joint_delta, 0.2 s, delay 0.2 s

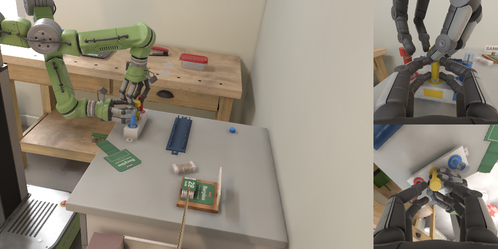R joints -20 13 58 29 137 131 -89, 545 -12 115, -9 5 -99, -47 -88 0, 31, tips 18 -23 147, 18 24 147, -18 24 146, -18 -23 146. L joints -49 -9 50 17 50 76 16, 556 -22 68, 99 17 0, 17 -99 0, 12, tips 18 13 146, 18 -15 146, -18 -14 146, -18 13 146. Torso joints 848. Base. Camera 841 -1114 679, -7 87 -50, 98 14 11

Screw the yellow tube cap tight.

R499499501501499501500489t500505500i500494499m500496500r500504500 L500499501500501500500488t500491496i500514495m500516494r500484494 B500500500
